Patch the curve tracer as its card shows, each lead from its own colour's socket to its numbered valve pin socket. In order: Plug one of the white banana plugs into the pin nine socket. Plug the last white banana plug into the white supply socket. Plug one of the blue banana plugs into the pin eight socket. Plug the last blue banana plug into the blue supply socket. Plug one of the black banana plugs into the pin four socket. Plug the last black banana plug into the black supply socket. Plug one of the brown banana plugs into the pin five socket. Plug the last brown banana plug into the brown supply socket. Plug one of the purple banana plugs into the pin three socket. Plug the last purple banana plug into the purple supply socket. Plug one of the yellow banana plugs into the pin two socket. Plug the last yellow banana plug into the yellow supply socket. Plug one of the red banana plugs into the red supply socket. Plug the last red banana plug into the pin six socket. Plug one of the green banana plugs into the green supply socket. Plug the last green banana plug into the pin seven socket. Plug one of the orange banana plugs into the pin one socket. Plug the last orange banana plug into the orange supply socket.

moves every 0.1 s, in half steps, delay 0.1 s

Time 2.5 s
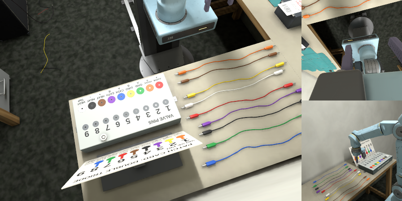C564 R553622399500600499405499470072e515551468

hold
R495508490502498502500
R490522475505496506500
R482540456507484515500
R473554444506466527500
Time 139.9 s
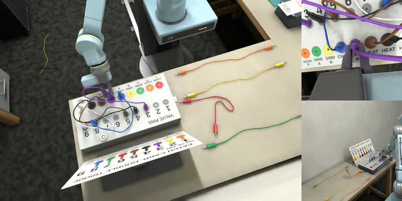C564 R447671343518580443405500470014e470575422

R500524498
R500528496502500500500
R502532494504500500500
R500528496
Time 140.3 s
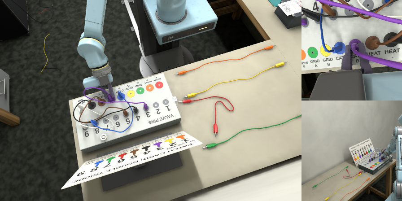C564 R447675342518580443405500470014e468577421

R500524496
hold
hold
R500508500
R498500502500500500500
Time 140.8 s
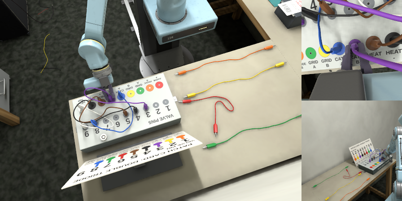C564 R447676342518580443405500470014e468578420

R498498502
hold
hold
R498498502500500500510
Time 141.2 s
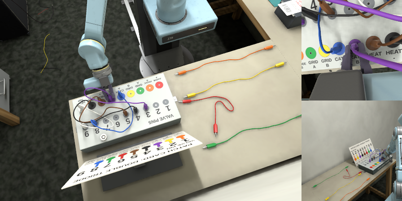C564 R447676342518580443405500469014e467577421

hold
hold
hold
R497486508
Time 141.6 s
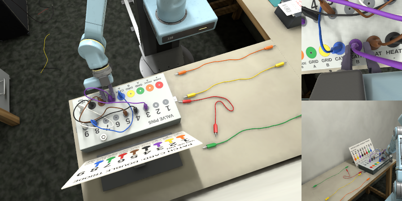C564 R447676342518580443405500469024e467577421

R497466518
R494434530500500504500
R491406541497500510500
R488384545499494516500
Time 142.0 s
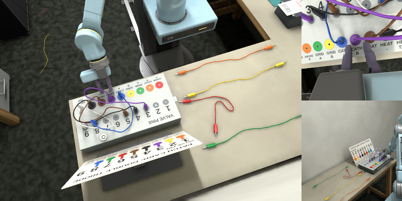C564 R446665347516580443405498470024e471573425

R487376539504486524500
R507380533509478531500
R544390530515472531500
R580418523523468532500
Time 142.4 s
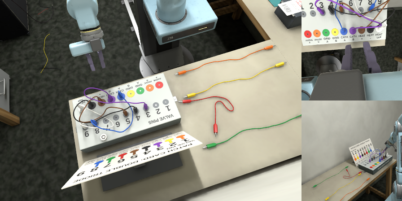C564 R447639356507585447411481458024e485561439

R611464513532464531500
R630498509540458531500
R636516509541458534500
R630528509541458540500
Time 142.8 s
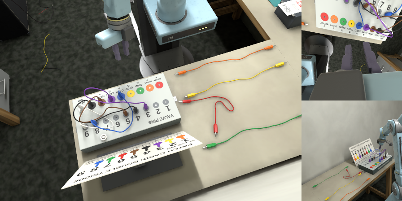C564 R471632359497595470432476430024e500555445

R630536509538456545500
R620544506534458549500
R618554506532456555500
R608564499525458558500
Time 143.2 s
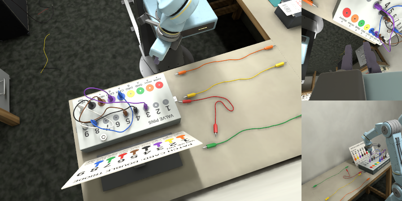C564 R498640361469595492467481408024e511556440

R599572494521458562500
R593582492517454566500
R585588487511454565500
R571596486507458559500
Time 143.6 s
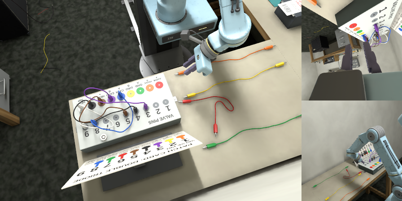C564 R520657359432572488506489401024e529565425

R555602487506466545500
R533596491507476531500
R510572495505490512500
R496546498
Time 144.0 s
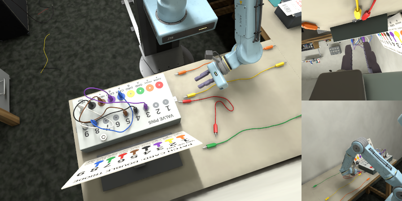C564 R530678357417550474530500405024e552583412

R496520498500500500500
hold
hold
hold
R489512489
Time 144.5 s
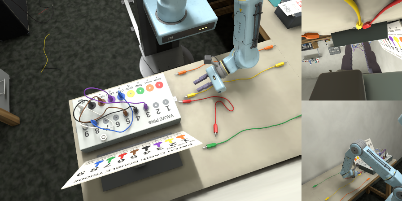C564 R530682357417550474530500405024e554587409

R478524478
R476536476e489526469
R481540482
R489536489
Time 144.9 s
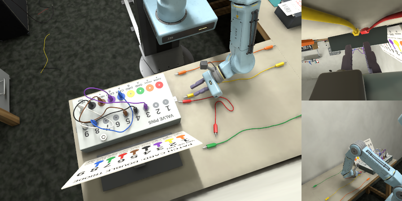C564 R526686353417550474530500405024e553591404

R496526498500500500494
R500514498
R502506494
hold
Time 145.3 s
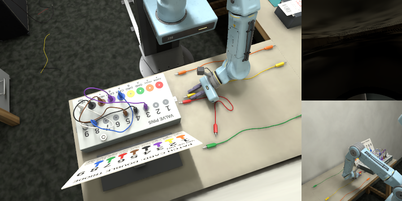C564 R525692352417550474530500404018e553595401

R502504494500498500482
hold
R500504498
R500504498500500498500
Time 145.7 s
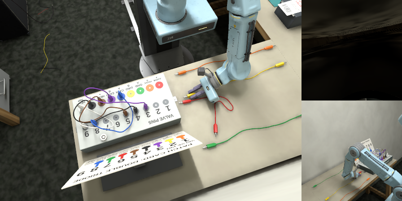C564 R525692351417549474530500405014e554595401

hold
hold
R500480498501502494500
R500456498503508488500
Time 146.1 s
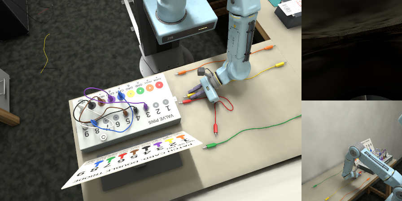C564 R525692351417550474530500405013e554595401

R498442502514522475500
R498444502525536460500
R492444499528546452500
R488444497526552448500
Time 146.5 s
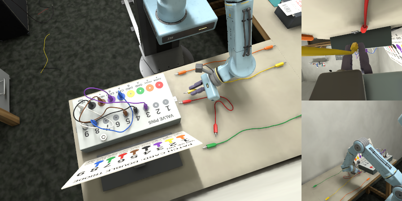C564 R525681351425566492515505401013e542586403

R484444495520556448500
R481444492514556447500
R475444490502558448500
R467444487492560451500
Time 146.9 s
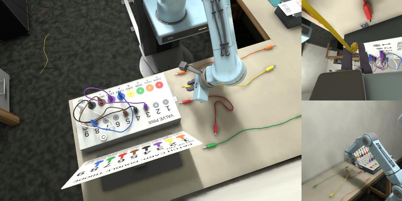C564 R521669350459587527481521404013e524581402

R461450485480558456500
R454458480469558459500
R444472477459556464500
R442486475452552470500
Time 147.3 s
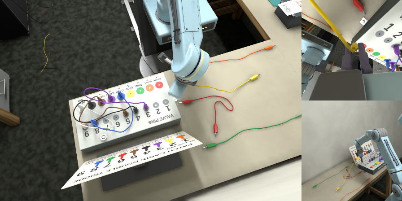C564 R513659347503597522449520417013e507574409

R444500475450546474500
R446508475448542476500
R444522473452536480500
R440538469457534484500
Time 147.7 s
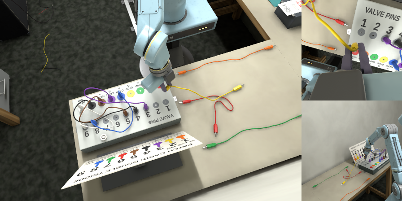C564 R501658341525595480425506435013e495567421

R454552474473524490500
R479554484
R497538492
R500516496498500500500
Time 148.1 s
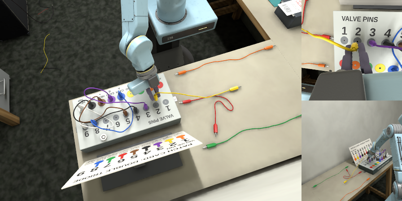C564 R492667336527586457415500448013e483571420

hold
hold
hold
hold
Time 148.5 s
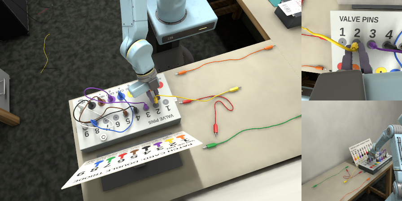C564 R492669336527586456415500448013e482572419

R498506500
R496514498
R496518498
R498518500
R500520502
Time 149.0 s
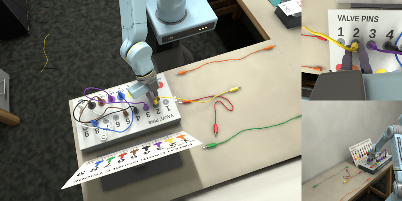C564 R491671335527586456415500448013e481573418

R500524500
R502530498504500500500
R502530496
R502526496504500500500
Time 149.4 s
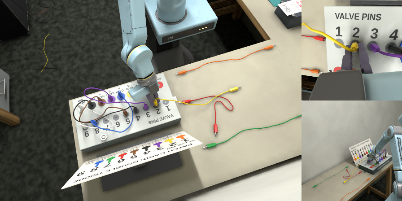C564 R491675335527586456415500448013e479575416

R502520498
hold
hold
R500510500502500500500
R500500502
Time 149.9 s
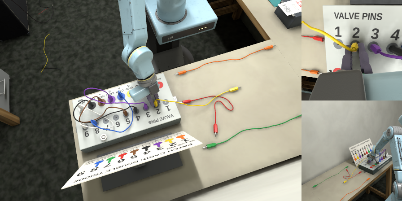C564 R491676335527586456415500448014e479576415

R500498502500500500500
hold
hold
R500498502502500500510
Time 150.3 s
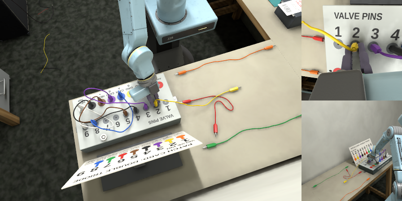C564 R491676335527586456415500448014e479575416

hold
hold
R498500500
R498498502
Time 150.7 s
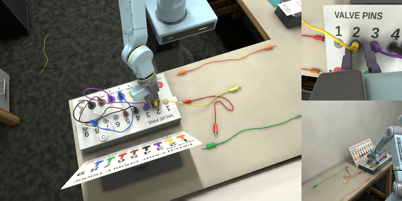C564 R491676336527586457415500448024e479575416

R495480510
R492456521
R487426535506506495500
R482406545517514489500
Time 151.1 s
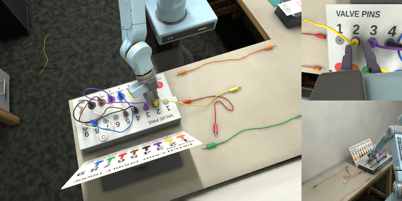C564 R490671338526586457415500448024e480572420

R489398557532526481500
R507404563546538474500
R540426550555542470500
R576446528557542471500
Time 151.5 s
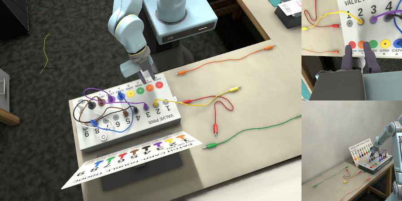C564 R489650350531590470408521467024e490562432

R599476492559540471500
R611500465561540471500
R618522462562538473500
R621532474562538477500
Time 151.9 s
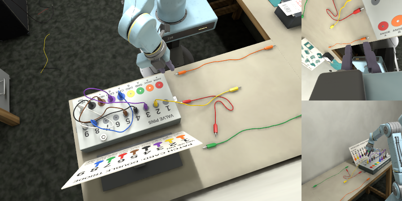C564 R508644349546589497412546512024e496565424

R617542490562538479500
R612550499560538481500
R612552507562538483500
R612554509561538485500
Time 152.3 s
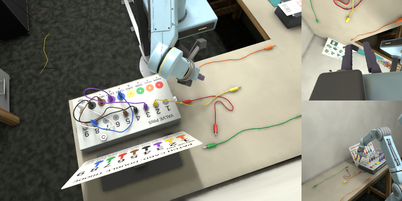C564 R533653346562576519430543557024e503575408

R609560511561540487500
R603564511559538489500
R590572509549532492500
R572580508535524495500
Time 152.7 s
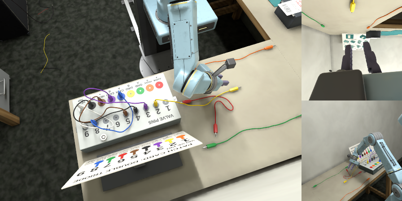C564 R557665349576557530455514588024e512586397

R542572505518514498500
R518556503
R504528502
hold
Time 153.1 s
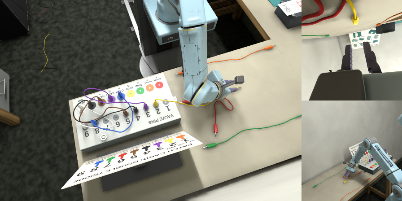C564 R568681350581550530466499594024e517596389

R498500500
hold
hold
hold
R514512505500502500500
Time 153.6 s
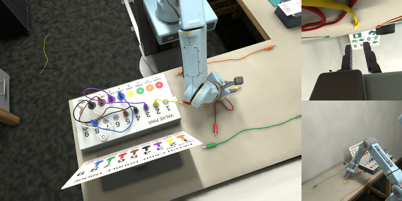C564 R568682350581550530466500594024e517596389

R525526510500504500500
R525538512500504500500
R517542509500504500500
R511536507
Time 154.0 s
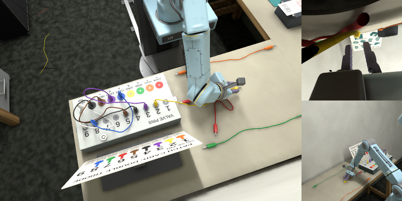C564 R572688352582550528468500595024e519598388

R506526502500500500494
R498514504
R498504506
hold
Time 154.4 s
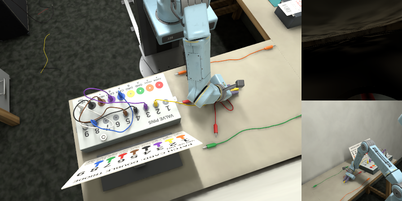C564 R573692353582550527468500595018e520601386

hold
R500502500500502498482
hold
hold
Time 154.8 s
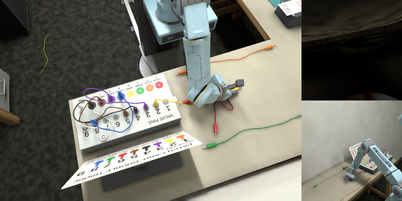C564 R573692353582550527469500595014e520601386

hold
hold
hold
R500478502498500500500
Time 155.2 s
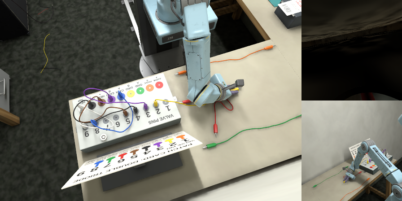C564 R573692353582550527469500595014e520601386

R496450502492498499500
R482418500476496498500
R464402497460494501500
R438400497444490503500
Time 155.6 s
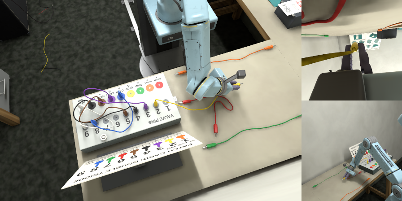C564 R570679353582553522467513593014e518593392

R416404495433488506500
R400416492431488510500
R396424491433488514500
R394426493434488521500
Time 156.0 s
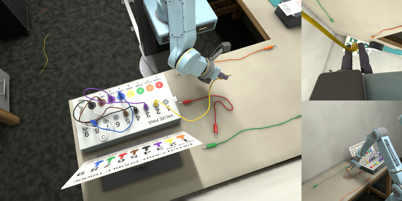C564 R552659352577564500457553573014e509574409

R392424493432488524500
R394428493435488529500
R390432493437488533500
R386434496439488537500
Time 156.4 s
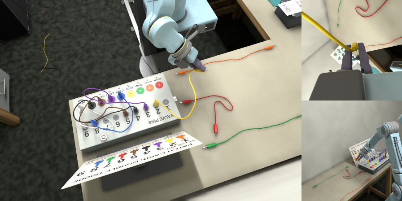C564 R528643350565571472439570536014e503562428

R383442502445488540500
R383452510452490544500
R376458518458492547500
R378464522464492549500
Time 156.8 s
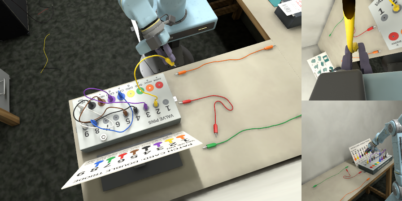C564 R502631352546572448417555504014e501556444

R374472524468492551500
R378500524478490550500
R384534520490486547500
R417580513501478540500
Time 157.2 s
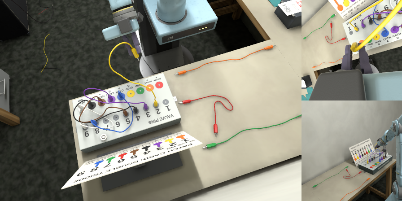C564 R475628357523574436403520488014e500554453

R449614508509470535500
R472630502516470525500
R482630497517474515500
R496620482513484507500e442546425
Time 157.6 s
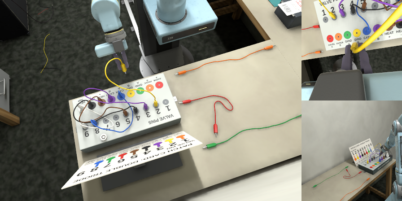C564 R464652359517583447405500468014e491558441

R505598460508494501500
R514556453
R518520455
R512502473
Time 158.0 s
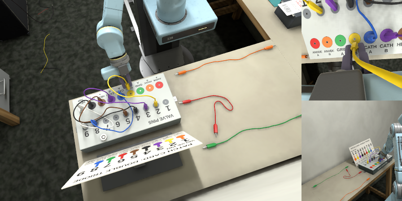C564 R466670350519586452407500463014e481568426

hold
R500498500500500500500
hold
hold
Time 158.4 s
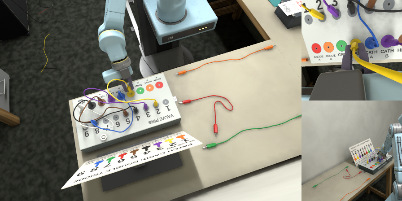C564 R466670348519586452407500464014e482569424

hold
R498502502
R498506506
R498512506
R500516502
R500520500
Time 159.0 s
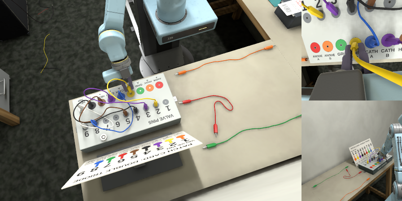C564 R466671349519586452407500463014e481569424

R500524500
R502530498504500500500
R502532496
R502528496
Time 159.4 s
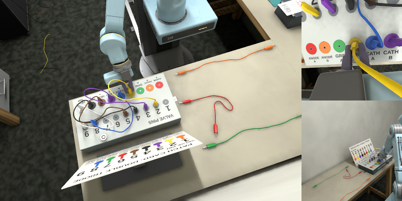C564 R466675349519585452407500464014e479571422

hold
hold
R500508500
R500500502500500500500
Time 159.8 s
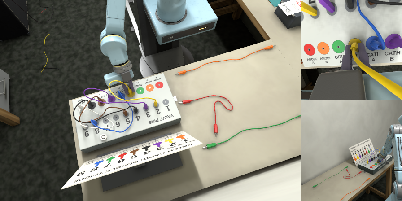C564 R466676348518586452407500464014e479571422

R500498502
hold
hold
R500498502500500498510
hold
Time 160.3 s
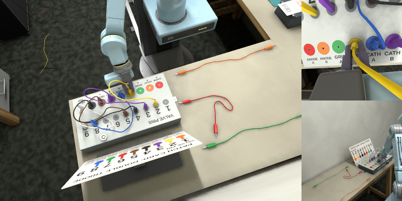C564 R466676348518586452407500464014e479571422

R498498502500500500500
hold
R498488506
R497466518
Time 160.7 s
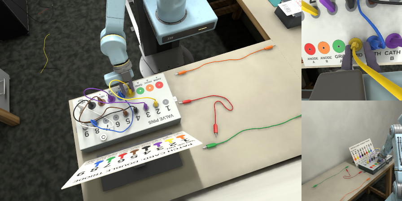C564 R466676349519586452407500464024e479571422

R493436532498498504500
R489408541495496510500
R486386543497490516500
R487374539500482522500
